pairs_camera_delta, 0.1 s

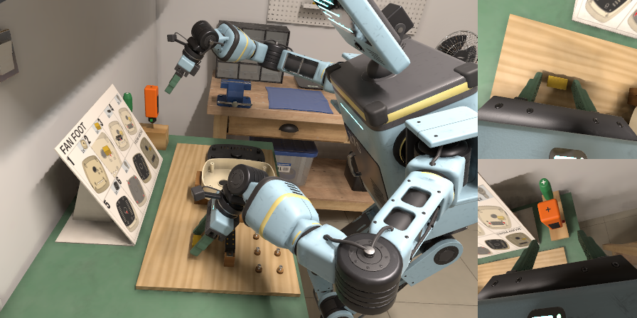R -233 -253 1221, -60 69 40, 0 -50 87, 76. L -100 197 857, -59 70 41, -1 -51 86, 58. Base. Camera 1450, 9 -86 -50

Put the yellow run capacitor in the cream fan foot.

R: position x=+0 y=+0 z=+0 | L: grip=-40 | base forward=+0 left=+0 turn_left=+0.0
